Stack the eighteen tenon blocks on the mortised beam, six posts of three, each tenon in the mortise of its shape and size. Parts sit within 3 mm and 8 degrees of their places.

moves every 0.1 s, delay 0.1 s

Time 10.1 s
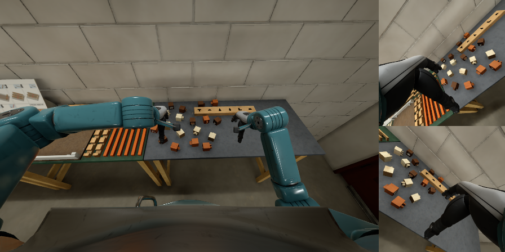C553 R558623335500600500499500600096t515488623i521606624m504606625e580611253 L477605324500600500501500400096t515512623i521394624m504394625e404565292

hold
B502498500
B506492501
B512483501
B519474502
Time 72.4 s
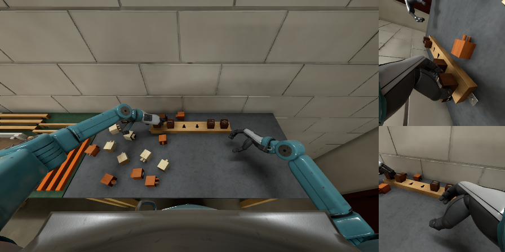C553 R556638325438578501499499600059t515510625i521583625m504584625e606603231 L454648364500586550400500500034t515478624i521429625m504429625e404580282

L500504500
hold
hold
R491501497500496501500 Lt501480495i500514497m500507498
R481501494500491502500 L501501500t500493499i500505499m500503499
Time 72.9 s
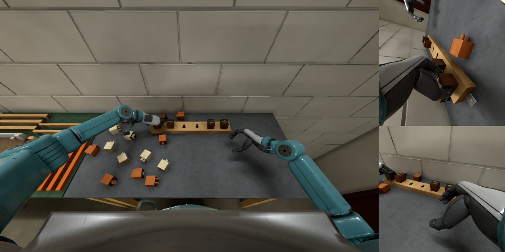C553 R556638325438578501499499600059t515510625i521583625m504584625e606603231 L454649364500586550400500500034t515478624i521430625m504429625e405581282

R472501492499483503500e499501516 Lt500501500i500499500m500499500
R465501491499475504500e497501526 Lt500501500i500498500m500498500
R461501491498469506500e492501535 L500500500t500501500i500497500m500497500
R459500490497467506500e486502542 L500498500t500501500i500497500m500497500
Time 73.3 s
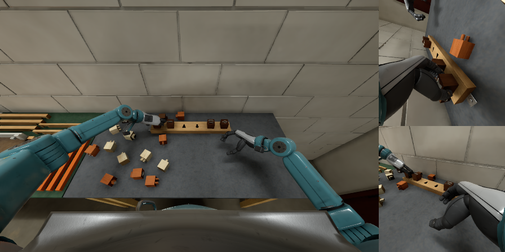C553 R545638322436576485476499597059t515510625i521584625m504584625e605603237 L455649364500586550400500500038t515481625i521428625m504428625e405581282

R458500489496466506500 L500491496t500504500i500495500m500495500
R457500489496466505500 L498483490t501507500i500494500m500494500
R458499490496468504500 L492478478499497500500t500504500i500495500
R461500490496472503500 L485480465497492499500e461478479
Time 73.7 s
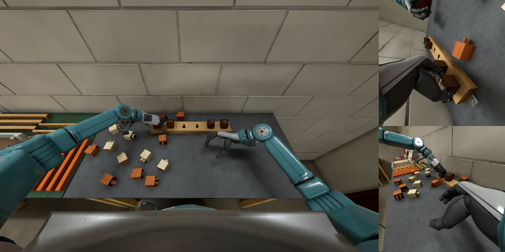C553 R527638315446569452433500574059t515510625i521584625m504584625e596604255 L454645362499586550400499500047t515485625i521423625m504423625e401579281

R469500491497481502500 L477485455493485499500e458476471
R478500493498489501500 L472489450490478498500t500501500i500498500m500498500
R488499496499495500500 L470493448489474497500t500504500i500495500m500496500
L469496449488471495500m500496500
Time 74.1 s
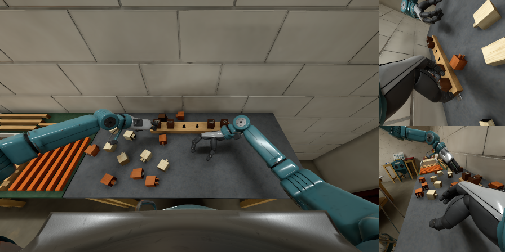C553 R515638311461565434414500551059t515510625i521584625m504584625e585603268 L445638344491590542402499479052t515487625i521420625m504420625e384569269

L467498450488470494500
L466499450488469493500
L466501449489469492500
L466503450490469490500
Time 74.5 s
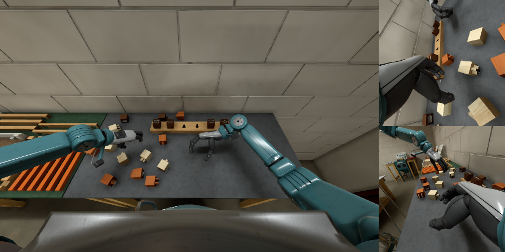C553 R513638311462564434413500549059t515510625i521584625m504584625e584603269 L431637322485597521420500440060t515490625i521416625m504416625e373563250

L465505450492470490500
L465507451493472490500
L470509456495477491500
L475510464496483493500
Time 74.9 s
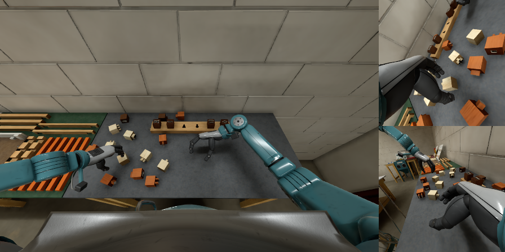C553 R513638311462564434413500550059t515510625i521584625m504584625e584603269 L415640298495600503456500410060t515491625i521416625m504416625e367544234

L483509474498490496500
L490507484499495498500
L496504493
L498502498
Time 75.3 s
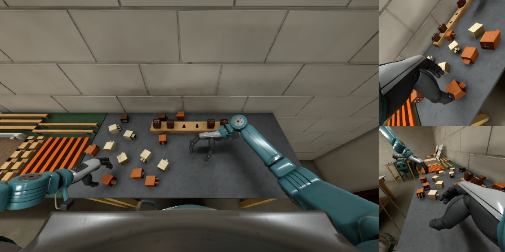C553 R513638311462564434413500550059t515510625i521584625m504584625e584603269 L410643288500600500468500405060t515491625i521416625m504416625e367540232

hold
hold
hold
L500508500t500494500i500505500m500505500
L499517500
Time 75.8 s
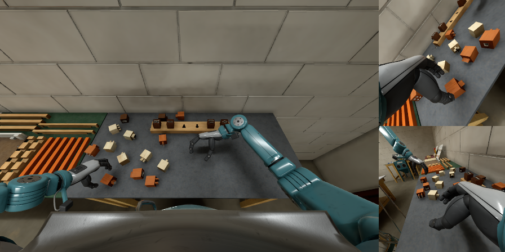C553 R513638311462565434413500550059t515510625i521584625m504584625e584603269 L409643287500600500468500405060t515491625i521416625m504416625e367540232

L499523499i500505500m500505500
L500524499t500496500i500505500m500505500
L500520499t500496500i500505500m500505500
L500515500t500496500i500505500m500505500
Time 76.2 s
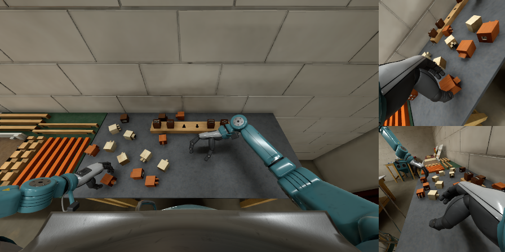C553 R513638311462565434413500550059t515510625i521584625m504584625e584603269 L409653287500600500468500405047t515484625i521423626m504423625e368549234

L500508500t500496500i500505500m500505500
L500503500t500496500i500505500m500505500
Lt500496500i500505500m500505500
Lt500499500i500501500m500501500
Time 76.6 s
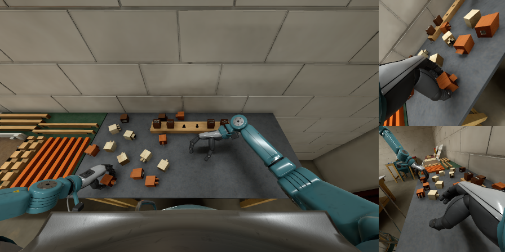C553 R513638311462565434413500550059t515510625i521584625m504584625e584603269 L409656287500600500468500405038t515481625i521427626m504428625e368551234

L500496500t501489498i499506499m500503499
L500492500t502479495i499512497m500505498
L500486500t502473492i499517495m500508497
L500483500
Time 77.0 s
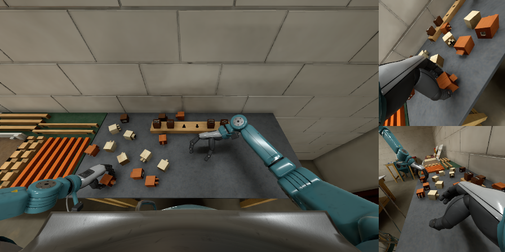C553 R514638311462565434413500550059t515510625i521584625m504584625e584603269 L409654287500600500468500405036t515479624i521429626m504429625e368550234

L500484500t502474493i500518495m500510497
L500487501
L500492501
L500497500
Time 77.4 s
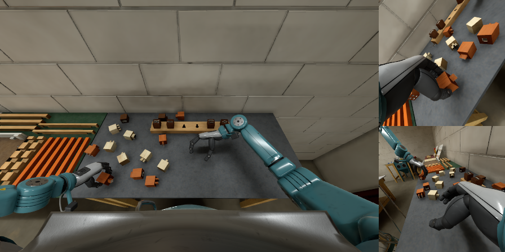C553 R513638311462565434413500550059t515510625i521584625m504584625e584603269 L409648287500600500468500405034t515479624i521429625m504429625e367544232

hold
hold
hold
L506493500500501500500
L513485501500504500500
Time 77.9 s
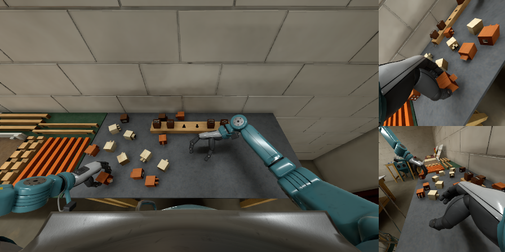C553 R513638311462565434413500550059t515510625i521584625m504584625e584603269 L409647287500600500468500405034t515479624i521429625m504429625e367543232

L526478503500510500500
L537475504500517500500
L545478505499524500500
L547483506499528500500
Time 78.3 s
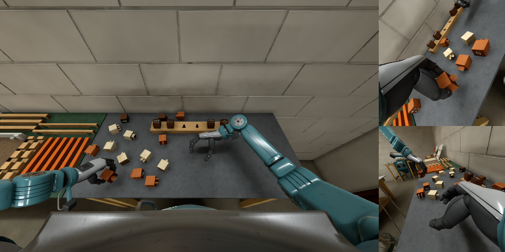C553 R513638311462565434413500550059t515510625i521584625m504584625e584603269 L419639288500600500455500411034t515479624i521430625m504429625e367541233

L549488506500531499500
L551492505500534499500
L552496505500535499500e511542527
L551499505500535499500
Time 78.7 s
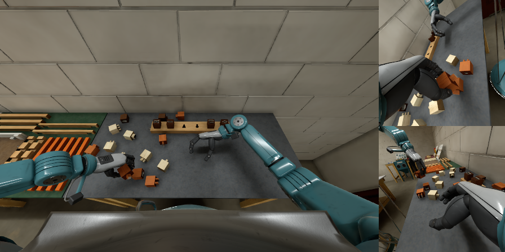C553 R513638311462565434413500550059t515510625i521584625m504584625e584603269 L439634291500600499421499438034t515479624i522430625m504429625e369554238

L551502505500535500500
L551505504500536500500
L551508505500535499500
L552511506500535499500
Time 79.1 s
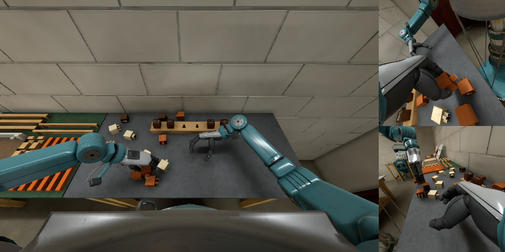C553 R513638311462565434413500550059t515510625i521584625m504584625e584603269 L461635293500600499401500485034t515479624i522430625m504429625e378572254

L553518505500534500500
L554524505500532500500
L550529505500526500500
L542531504500519500500
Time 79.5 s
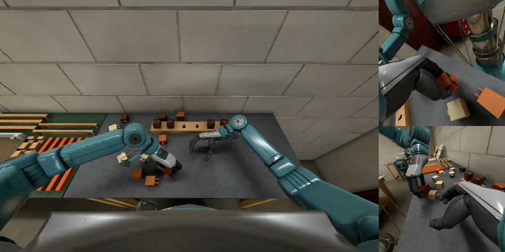C553 R513638311462565434413500550059t515510625i521584625m504584625e584603269 L483642295500600498406501534034t515479624i522430625m504429625e400586274

L527529502501510500500
L513524501501504500500
L504517500
L501509500
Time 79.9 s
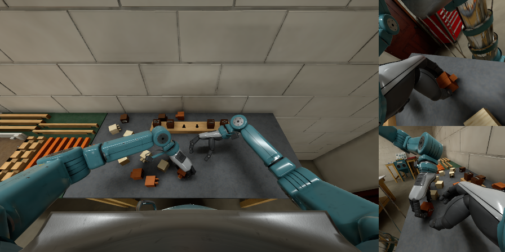C553 R513638311462565434413500550059t515510625i521584625m504584625e584603269 L496654297499600498414500551034t515479624i522430625m504429625e416592279

L500504501
hold
hold
R500501500 Lt501482496i499512497m500506498
L500500500t500496500i500503500m500502500
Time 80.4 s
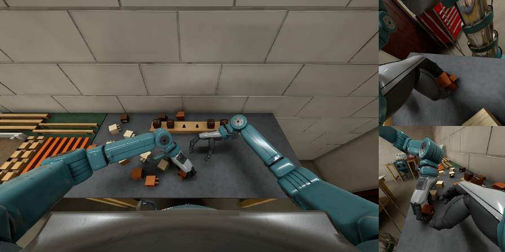C553 R513638311462565434413500550059t515510625i521584625m504584625e584603269 L496656297500600499414500551034t515479624i522430625m504429625e417593279

Lt500501500i500499500m500499500
Lt500501500i500498500m500498500
L499500501t500501500i500498500m500498500
L499498500t500502500i500498500m500497500
L500488500t500506500i500493500m500494500
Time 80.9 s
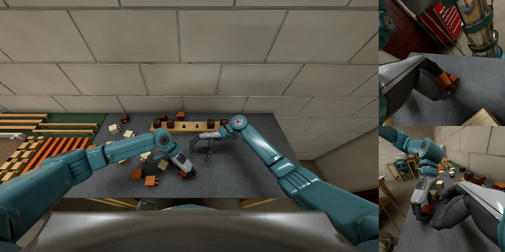C553 R513638311462564434413500550059t515510625i521584625m504584625e584603268 L496656297500600499414500551040t515482625i521427626m504427625e417593279

L497478501500499500500m500493500
L481476504499492500500m500495500
R499501500 L463479506497483501500t500501500
R491505497 L451485507496473501500e451483478
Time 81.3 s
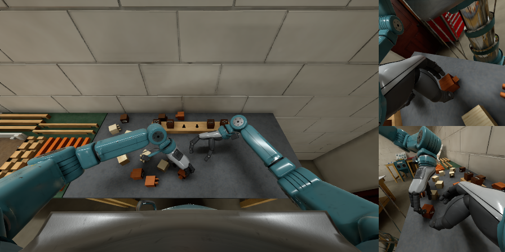C553 R513638311462564434413500550059t515510625i521584625m504584625e584603268 L488647298499600497409500540052t515487625i521420626m504420625e407589277

R483511495 L450490508495467501500t500501500i500498500m500498500
R477518492 L457494507495469501500t500504500i500496500m500496500
R474521490 L467497505496474501500
R479517491 L478498504497482500500
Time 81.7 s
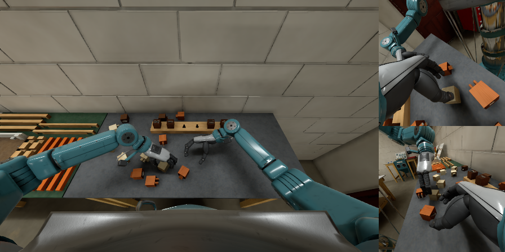C553 R506644308462564433413500549059t515510625i521584625m504584625e580605268 L472644300500600491400500502056t515488625i521418626m504418625e393583268

R487512493 L486499503498488500500
R494506496
L498500500
L500500500500500500500
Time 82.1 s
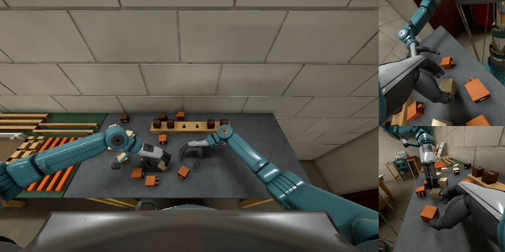C553 R501648305462564434413500550059t515510625i521584625m504584625e576607266 L467643301502599489401500487059t515490625i521417626m504416625e387581263

hold
hold
R497506496t500506500i500495500m500495500 L489500502499496500500
R494512491 L476500504498490500500
R492516487i500495500m500495500 L465500505496481499500
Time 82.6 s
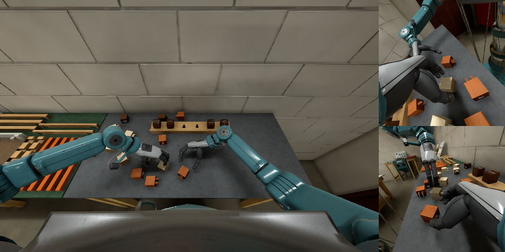C553 R500650304462564434413500550055t515512625i521581625m504582625e575607266 L463643302502599488402500483059t515490625i521417626m504416625e386580262

R492516486t500504500i500495500m500495500 L458500505494472498500
R493514488t500504500i500495500m500495500 L455500505494467497500
R495511491t500504500i500495500m500495500 L455499505494464496500
R498506495t500504500i500495500m500495500 L457499505494463495500
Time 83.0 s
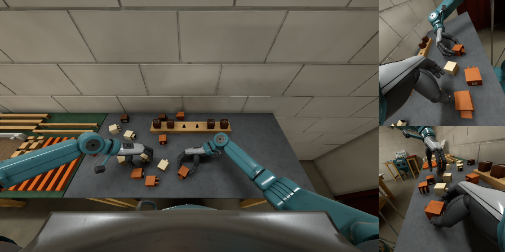C553 R497656299462564433413500550043t515517625i521575625m504575625e574609263 L446643304512598483417500444059t515490625i521417626m504416625e377572251

Rt500504500i500495500m500495500 L458499505495463494500
Rt500505500i500495500m500495500 L459500504496464494500
R500500500t500504499i500497499m500499499 L460500504496465494500
R500498500t501515497i500492498m500496498 L466500503497469494500
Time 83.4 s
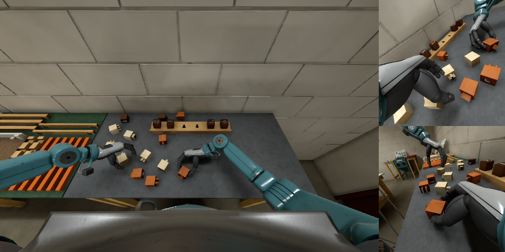C553 R497657298462564434413500550037t515519625i521571626m504571626e573609262 L429643306529595487458500409059t515490625i521417626m504416625e371561241

R500496500t502524493i499486496m500493497 L473500502499474495500
R500494500t503527493i499484496m500492498 L476500501499477495500
R500492500i499482495m500490497 L478500501499479495500
R500488500 L479501502500480496500
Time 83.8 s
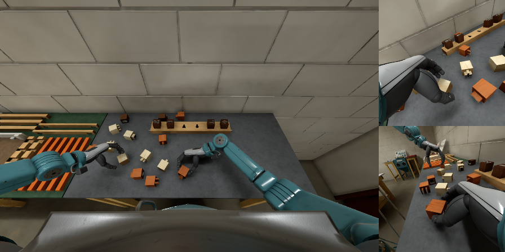C553 R497654298462565434413500550035t515522624i521571625m504571625e574609262 L417643307540591499497500400059t515490625i521417626m504416625e368554234

R500485500 L481501502500481496500
R500485500 L485501501500485497500
R500488500 L489500501500490498500
R500494500 L494500501500495499500
